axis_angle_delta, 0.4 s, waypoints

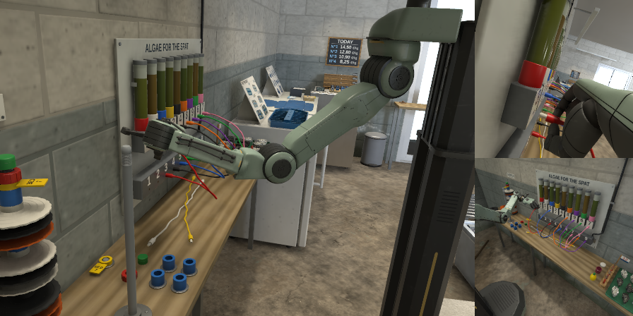R 739 88 1023, 34 -49 -80, -9 -86 50, 0, tips 22 41 128, 25 67 130, 8 54 76, -13 51 67. Camera 252 1183 1400, 20 -93 -31, -97 -23 5

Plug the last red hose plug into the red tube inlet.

position: 0.8 0.0 -0.1; rotation: 0.10 0.79 -0.60 5.1; gripper: 0.0; thumb: 0.2 1.2 -0.5; index: 0.2 -1.2 -0.6; middle: 0.0 0.0 0.0; ring: 0.0 0.0 0.0
